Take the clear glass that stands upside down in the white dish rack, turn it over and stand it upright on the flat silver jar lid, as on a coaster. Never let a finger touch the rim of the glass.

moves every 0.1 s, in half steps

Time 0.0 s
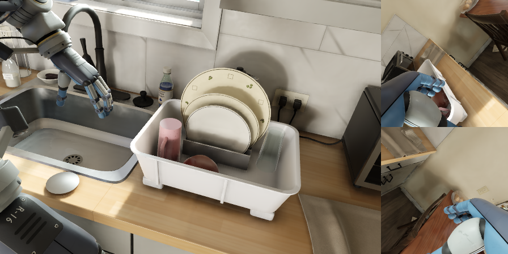C533 R479574286500600500596500472080t513490603i518589604m503590605r489590602e380533255 L450583385500600500404500528081t513510603i518411604m503411605r489410602e398533320

R497498500 L497498500t500499500i500501500m500501500r500501500
L503498500500498500500t500496501i500505501m500505500r500505500
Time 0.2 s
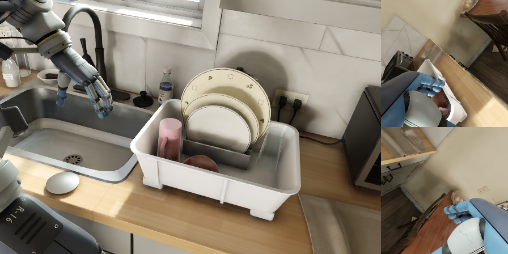C533 R479574286500600500596500472080t513490603i518589604m503590605r489590602e380533255 L450583385500600500404500527081t513510603i518412605m503411605r489411602e398533320

L514500501501496499500i500507501
L528500501503492497500t500494501m500505500r500505500
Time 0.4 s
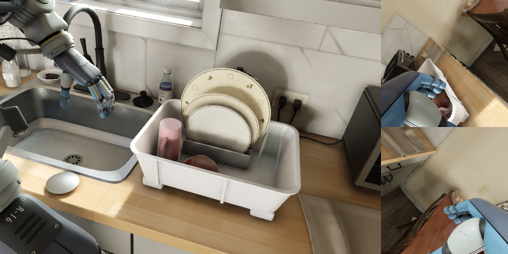C533 R479574286500600500596500472080t513490603i518589604m503590605r489590602e380533255 L453583385500600501403500526078t513507604i518417605m503415605r490415602e398533320

L542500502504488496500t500496501i500501500m500501500r500504500
L559502503506482495500t500486502i500506501m500503500
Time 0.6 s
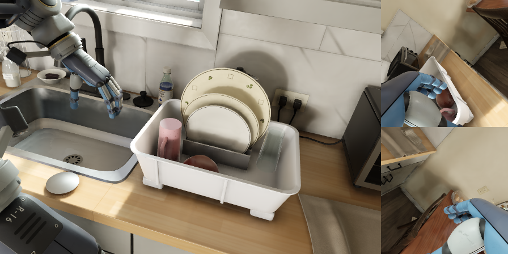C533 R479574286500600500596500472080t513490603i518589604m503590605r489590602e380533255 L458584385502600503402501520074t513504605i518418605m503416605r490417602e398533320

L578504502509476495500t500498500i500501500m500501500
L593504504510472493500t500489501i500507501m500504500
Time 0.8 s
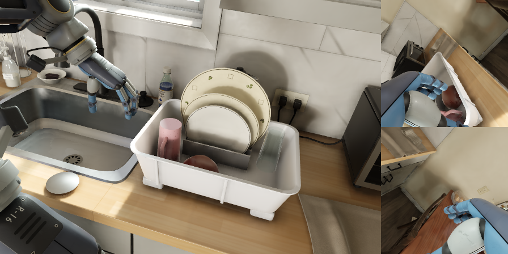C533 R479574286500600500596500472080t513490603i518589604m503590605r489590602e380533255 L468584386503600506401502511067t513498606i518421606m503417605r490418602e399533320

L605504505512470492500t500504499i500498499m500501500
L610504505513468491500t500505499i500497499
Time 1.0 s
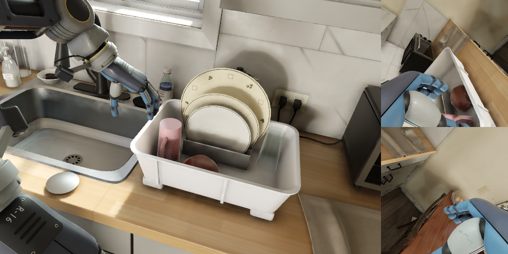C533 R479574286500600500596500472080t513490603i518589604m503590605r489590602e380533255 L479585387505599511400505500065t513497606i518422606m503419605r490418602e401533321

L613506505513468491500
L613506505513468491500i500498500
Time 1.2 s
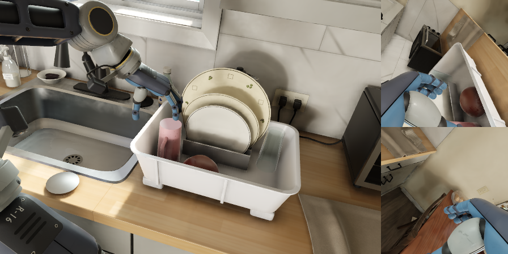C533 R479574286500600500596500472080t513490603i518589604m503590605r489590602e380533255 L492586388506599516401508488071t513502605i518419605m503418605r490418602e404533323

L613506505512466489500
L613504505512466489500
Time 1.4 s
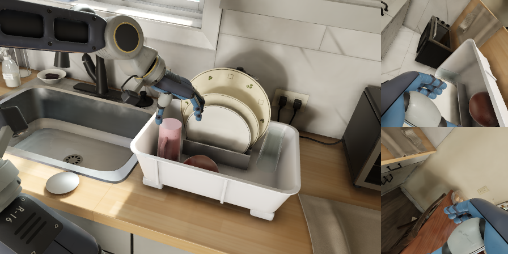C533 R479574286500600500596500472080t513490603i518589604m503590605r489590602e380533255 L504586388507598521404512476072t513503605i518418605m503418605r490418602e409534326

L613504505512468492500
L613504508512468492500
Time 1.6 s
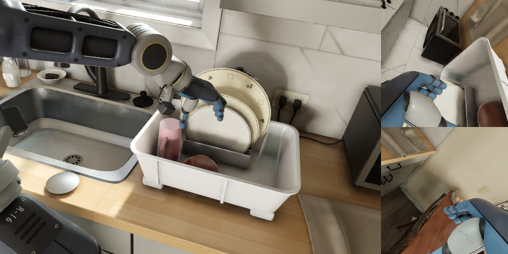C533 R479574286500600500596500472080t513490603i518589604m503590605r489590602e380533255 L517587389507597525407515465072t513503605i518418605m503418605r490418602e416535330

L611506509513470491500
L604510516512472489500
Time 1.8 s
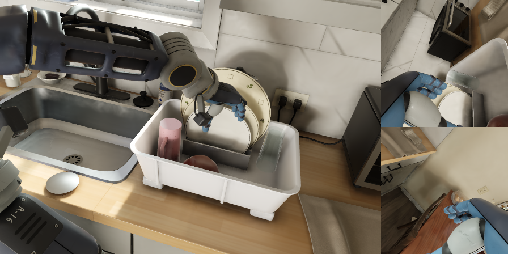C533 R479574286500600500596500472080t513490603i518589604m503590605r489590602e380533255 L529588390507595530412520457072t513503605i518418605m503418605r490418602e426538332

L597514526509476492500
L588518536506482495500
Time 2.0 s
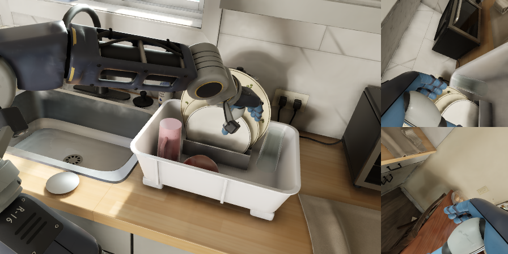C533 R479574286500600500596500472080t513490603i518589604m503590605r489590602e380533255 L539590394506594533417523450072t513503605i518418605m503418605r490418602e437542332

L579522547507486496500
L570526558506490497500
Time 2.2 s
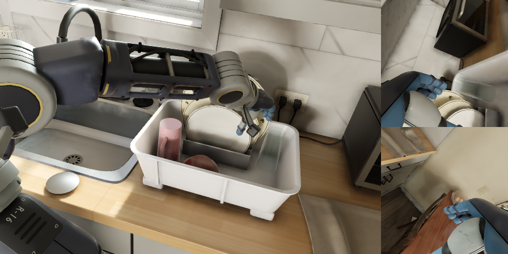C533 R479574286500600500596500472080t513490603i518589604m503590605r489590602e380533255 L548592399506593536419525447072t513503605i518418605m503418605r490418602e447548335

L564530567
L556530570501498499500
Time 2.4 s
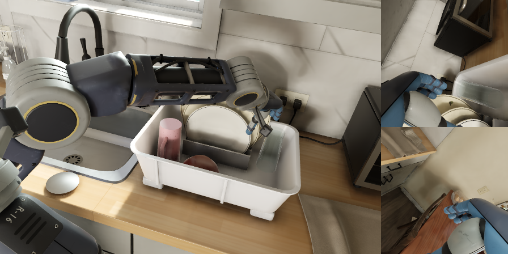C533 R479574286500600500596500472080t513490603i518589604m503590605r489590602e380533255 L554596407505593536420526446072t513503605i518418605m503418605r490418602e455556340

L552528563
L543524553
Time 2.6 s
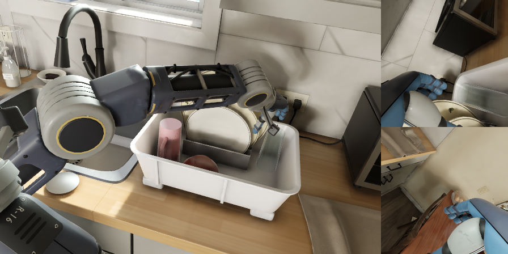C533 R479574286500600500596500472080t513490603i518589604m503590605r489590602e380533254 L560599413505593536420526445072t513503605i518418605m503418605r490418602e462564346

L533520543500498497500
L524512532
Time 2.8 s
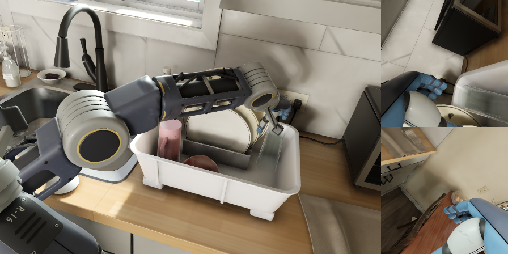C533 R479574286500600500596500472080t513490603i518589604m503590605r489590602e380533255 L564601417506593536421526445072t513503605i518418605m503418605r490418602e466572350

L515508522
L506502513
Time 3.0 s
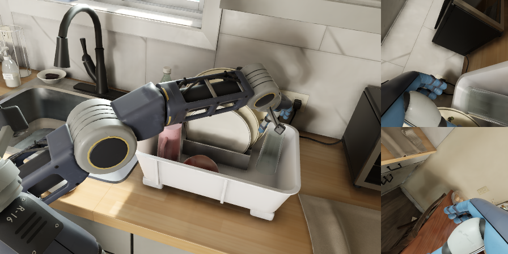C533 R479574286500600500596500472080t513490603i518589604m503590605r489590602e380533255 L565602420506593536421526445072t513503605i518418605m503418605r490418602e469577353

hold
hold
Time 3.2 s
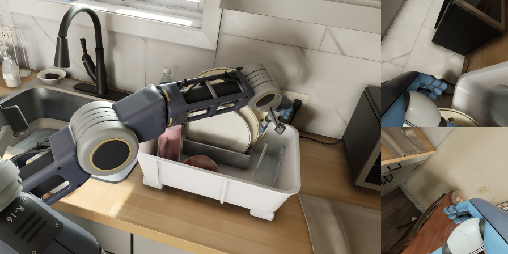C533 R479574286500600500596500472080t513490603i518589604m503590605r489590602e380533255 L565602420506593536421527445072t513503605i518418605m503418605r490418602e469579353

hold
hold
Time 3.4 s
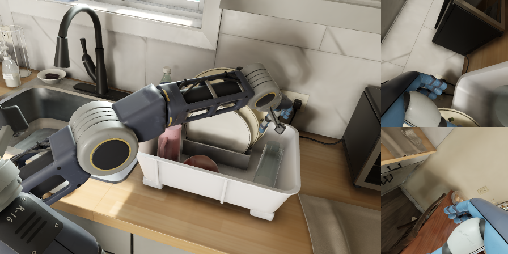C533 R479574286500600500596500472080t513490603i518589604m503590605r489590602e380533255 L565602420506593536421527445072t513503605i518418605m503418605r490418602e469578353

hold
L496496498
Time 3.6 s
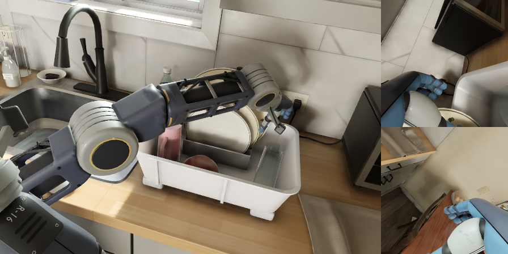C533 R479574286500600500596500472080t513490603i518589604m503590605r489590602e380533255 L565602420506593536421527445072t513503605i518418605m503418605r490418602e469578353

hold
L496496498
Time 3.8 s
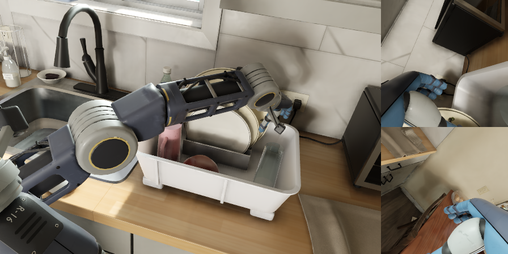C533 R479574286500600500596500472080t513490603i518589604m503590605r489590602e380533255 L565602420506593536421527445072t513503605i518418605m503418605r490418602e469578353

hold
hold
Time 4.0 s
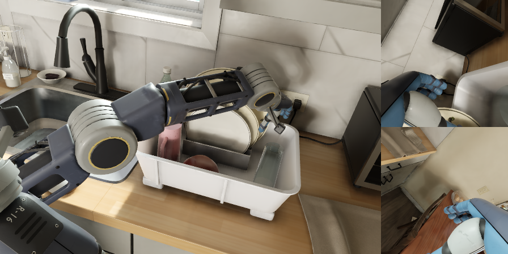C533 R479574286500600500596500472080t513490603i518589604m503590605r489590602e380533255 L565602420506593536421527445072t513503605i518418605m503418605r490418602e469578353

L498498486498502504500
L497498473495502507500
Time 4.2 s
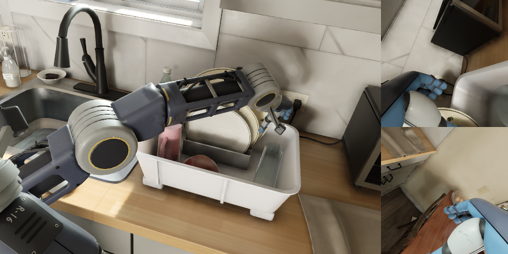C533 R479574286500600500596500472080t513490603i518589604m503590605r489590602e380533255 L565602418504593536420525445072t513503605i518418605m503418605r490418602e469578353

L496500452490502512500
L496504436486504518500
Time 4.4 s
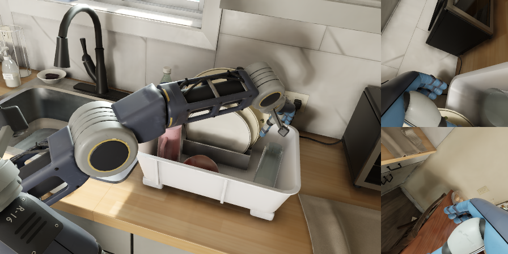C533 R479574286500600500596500472080t513490603i518589604m503590605r489590602e380533255 L565603412500595531418518445072t513503605i518418605m503418605r490418602e469577351

L497514438486504518500
L497522449489502515500
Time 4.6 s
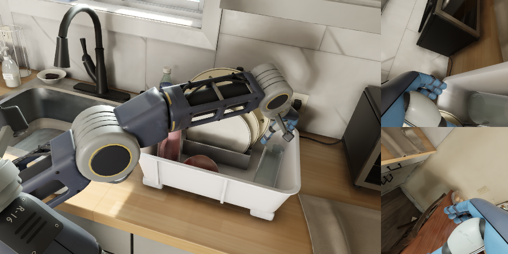C533 R479574286500600500596500472080t513490603i518589604m503590605r489590602e380533255 L564605406494596527417510445072t513503605i518418605m503418605r490418602e471578350

L496534469494502508500
L495542486
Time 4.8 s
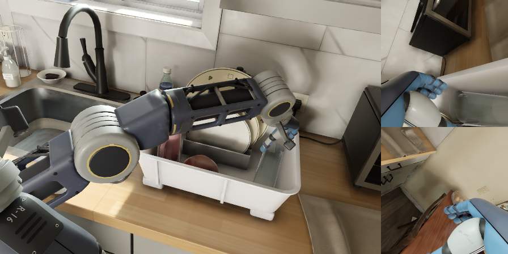C533 R479574286500600500596500472080t513490603i518589604m503590605r489590602e380533255 L564609403492596526416507446072t513503605i518418605m503418605r490418602e471577348

L496542496499500501500
L499538499t500495500i500505500m500505500r500505500
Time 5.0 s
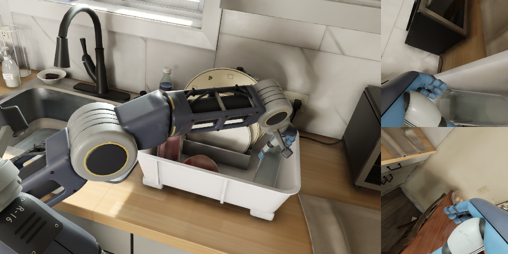C533 R479574286500600500596500472080t513490603i518589604m503590605r489590602e380533255 L564614402491596525416507446072t513503605i518419605m503419605r490418602e470576347

L497526500
L497514500i500505500m500505500r500505500
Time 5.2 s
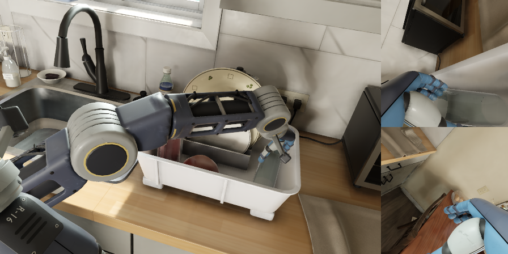C533 R479574286500600500596500472080t513490603i518589604m503590605r489590602e380533255 L564616402491596525416507446063t513499605i518423605m504423605r490422602e470575347

L499506499t500496500i500505500m500505500r500505500
Lt500496500i500505500m500505500r500505500
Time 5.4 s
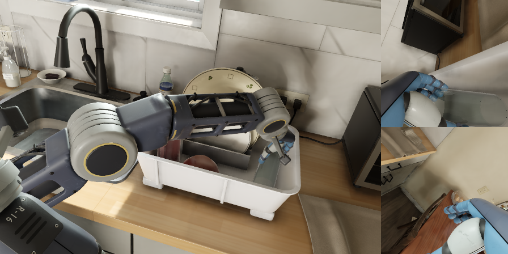C533 R479574286500600500596500472080t513490603i518589604m503590605r489590602e380533255 L564617402491596525416507446059t513497605i518426605m504425605r490425602e470575347

Lt500496500i500505500m500505500r500505500
Lt500496500i500505500m500505500r500505500
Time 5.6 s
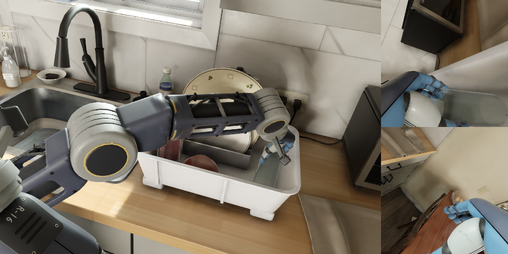C533 R479574286500600500596500472080t513490603i518589604m503590605r489590602e380533255 L564617402491596525416507446053t513494605i518429605m504428605r490428602e470575347

Lt500496500i500505500m500505500r500505500
Lt500496500i500505500m500505500r500505500
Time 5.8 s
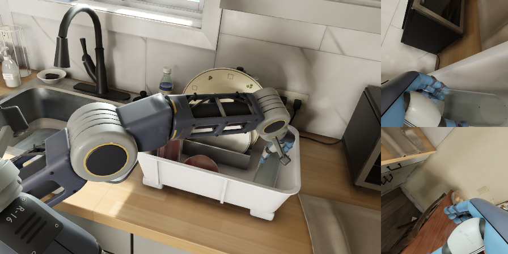C533 R479574286500600500596500472080t513490603i518589604m503590605r489590602e380533255 L564617402491596525416507446048t513492605i518431605m504431605r490431602e470575347

Lt500496500i500505500m500505500r500505500
Lt500501500i500499500m500505500r500505500
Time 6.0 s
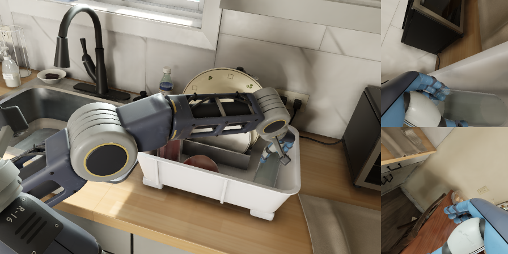C533 R479574286500600500596500472080t513490603i518589604m503590605r489590602e380533255 L564617402491596525416507446046t513492605i518433605m504433605r490434602e470575347

Lt500493500i500503500m500502500r500505500
Lt501477496i500512498m500505498
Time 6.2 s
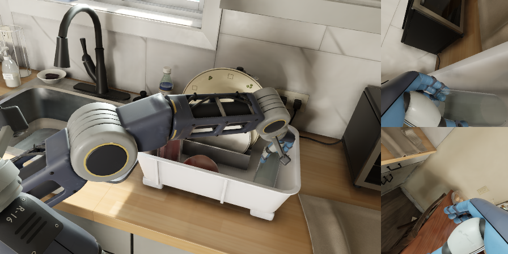C533 R479574286500600500596500472080t513490603i518589604m503590605r489590602e380533255 L564617402491596525416507446046t513491605i518432605m504434606r490437602e470575347

L497496500t503462489i500521495m500509497
L496490498t503460486i499523494m500512496
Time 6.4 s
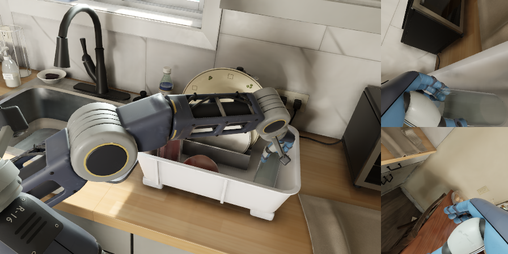C533 R479574286500600500596500472080t513490603i518589604m503590605r489590602e380533255 L564617402491596525416506446043t513488604i518433605m504433605r490438602e470575347

L494480497t504460486i499526493m500515496r500502500
L488462492m500516496r500503500
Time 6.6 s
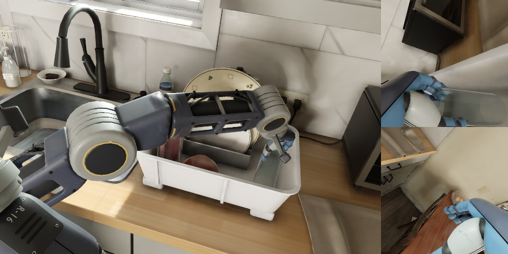C533 R479574286500600500596500472080t513490603i518589604m503590605r489590602e380533255 L564615402491596525416506446042t513488605i517433605m503433605r490439602e470575347

L482446486
L471430477
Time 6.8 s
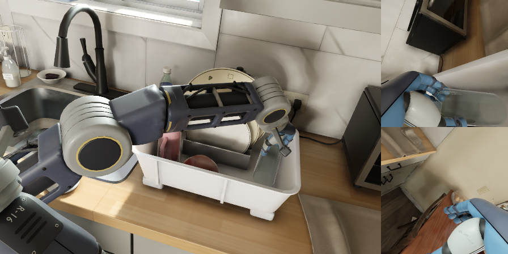C533 R479574286500600500596500472080t513490603i518589604m503590605r489590602e380533255 L562609400491596525416507446042t513488605i517433605m503434605r490441602e468572346

L463418469e461446484
L454410461
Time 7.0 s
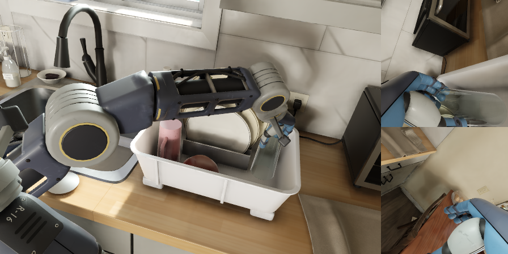C533 R479574286500600500596500472080t513490603i518589604m503590605r489590602e380533255 L558600397492596525416507446042t514488605i517433605m503434605r490441602e464566344

L447410459
L447418457500506500500
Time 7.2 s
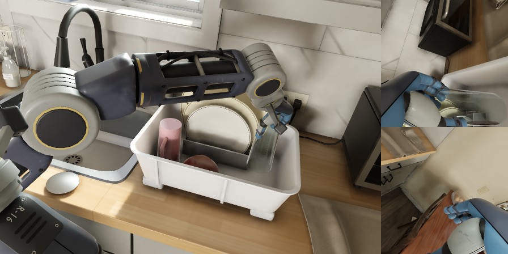C533 R479574286500600500596500472080t513490603i518589604m503590605r489590602e380533255 L552591392492596525416507446042t514488605i517433605m503434605r490441602e459559341

L448430458500512500500
L451450461500520500500
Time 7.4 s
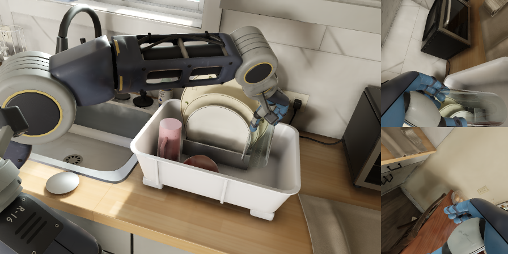C533 R479574286500600500596500472080t513490603i518589604m503590605r489590602e380533255 L547584388493596526413507451042t514488605i517433605m503434605r490441602e452553338

L453468464500526500500
L456484467500532500500
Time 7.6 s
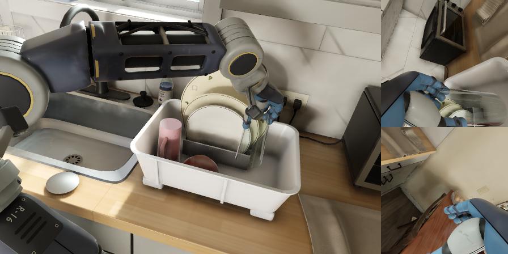C533 R479574286500600500596500472080t513490603i518589604m503590605r489590602e380533255 L542582384496596526408507461042t514488605i517433605m503434605r490441602e445547337

L459492467500538500500
L459496467500540500500t502461485
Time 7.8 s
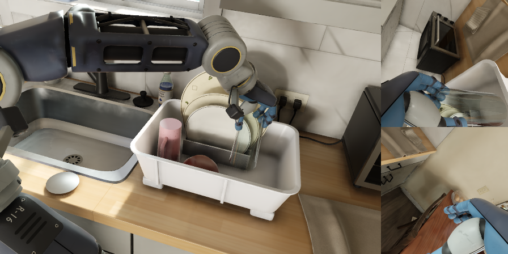C533 R479574286500600500596500472080t513490603i518589604m503590605r489590602e380533255 L538582381500596527404507474042t514488605i517433605m503434605r490441602e438543336

L459496467500540500500
L458496468500540500500
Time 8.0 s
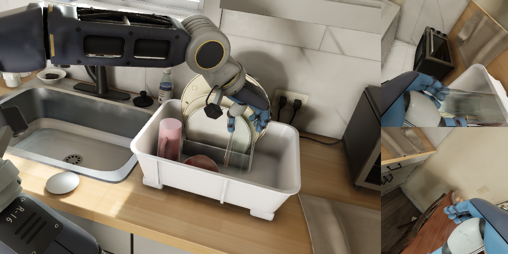C533 R479574286500600500596500472080t513490603i518589604m503590605r489590602e380533255 L534582377504596527401507489042t513488604i517433605m503434605r490441602e431541336

L458498468499538501500
L458498468499538501500
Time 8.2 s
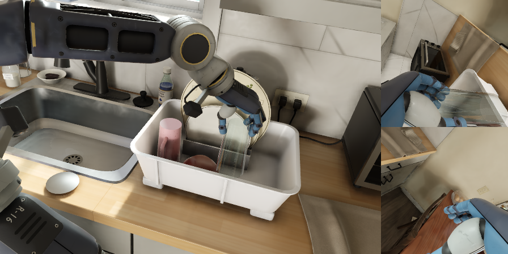C533 R479574286500600500596500472080t513490603i518589604m503590605r489590602e380533255 L530582373507596526400507503042t513488604i517433605m503434605r490441602e426539336

L460500469500538500500
L466514474500534500500
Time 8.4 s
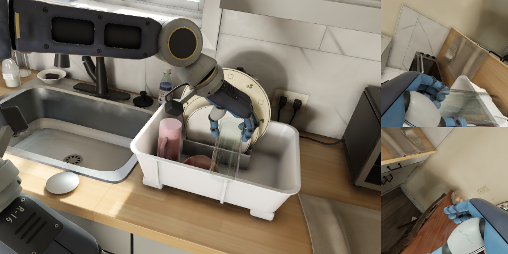C533 R479574286500600500596500472080t513490603i518589604m503590605r489590602e380533255 L526583370511596525402507517042t513488604i517433605m503434605r490441602e422537335

L471534480500528500500
L479558486500518500500
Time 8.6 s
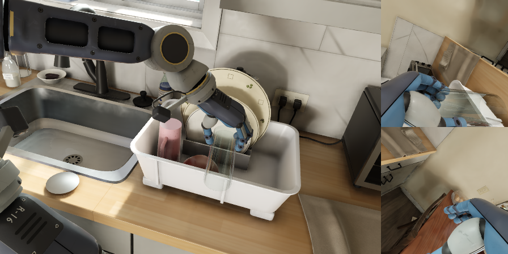C533 R479574286500600500596500472080t513490603i518589604m503590605r489590602e380533255 L524588368513596524404507526042t513488604i517433605m503434605r490441602e419537335

L486576491500510500500
L492592497
